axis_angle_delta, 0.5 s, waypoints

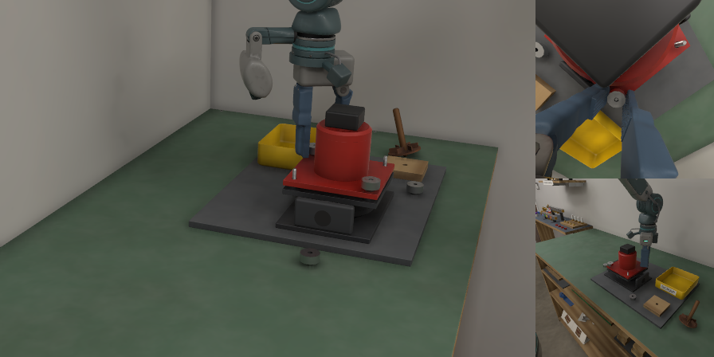R 660 76 86, 0 1 -100, 66 75 1, 25. Camera 40 1086 488, 53 -77 -36, -82 -58 4

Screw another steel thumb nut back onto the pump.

position: 0.3 0.0 0.0; rotation: -0.02 0.06 -1.00 5.4; gripper: 4.0
